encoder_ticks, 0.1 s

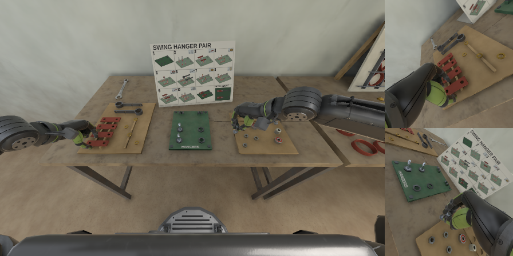R joints 101 67 -100 129 70 -52 35, 427 -179 79, 7 3 -100, 82 56 7, 0, tips 16 38 124, 24 53 125, 6 54 125, -10 41 59, -22 41 54. L joints 70 99 -78 127 64 -50 39, 389 400 38, 3 1 -100, -100 0 -3, 21, tips 15 -21 124, 15 -72 126, 6 -43 75, -10 -40 66, -22 -39 60. Torso joints 329. Base. Head 0 50. Camera 98 1 463, 64 0 -77, 0 -100 0
3197,2813,907,3517,2846,1457,2450,0,16,38,124,24,53,125,6,54,125,-10,41,59,-22,41,54,2844,3172,1165,3497,2772,1480,2497,21,15,-21,124,15,-72,126,6,-43,75,-10,-40,66,-22,-39,60,329,0,0,2048,2047,2616

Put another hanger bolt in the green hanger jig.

3192,2702,903,3477,2822,1469,2489,0,15,44,122,23,50,124,6,51,124,-10,41,59,-22,41,53,2844,3172,1164,3497,2772,1481,2497,21,15,-21,124,15,-72,126,6,-43,75,-10,-40,66,-21,-39,60,329,0,0,2048,2047,2616
